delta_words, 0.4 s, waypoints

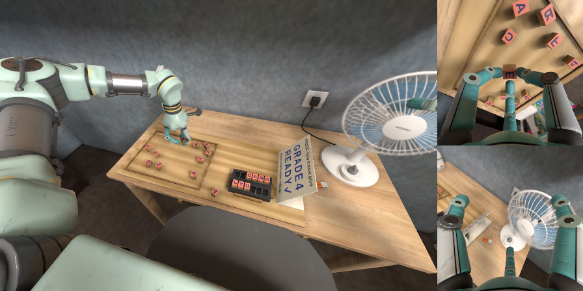R 420 158 239, -11 41 91, 99 14 6, 142, tips 0 -82 147, 71 41 147, -71 41 147. L -157 463 464, 0 100 1, 79 0 -61, 21, tips 0 20 146, 17 -12 146, -13 -8 144. Base. Head 16 47. Camera 547, 0 73 68, 100 0 0

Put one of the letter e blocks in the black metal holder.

R right 1 tipaway 0 L right 143 up 7 near 81 cw 23 close 14t500496499i496505498m500500500 B500500500
